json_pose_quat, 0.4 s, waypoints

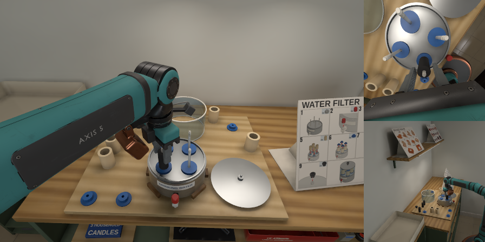R 448 -360 161, 0 0 -100, -91 -42 0, 42. Camera 65 -326 573, 77 -19 -61, -23 -97 1
{"arm": {"position": [0.448, -0.360, 0.161], "rotation": [0.001, 0.843, -0.539, -0.001], "gripper": 0.042}}

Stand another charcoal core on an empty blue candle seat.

{"arm": {"position": [0.461, -0.354, 0.218], "rotation": [0.001, 0.850, -0.527, -0.001]}}
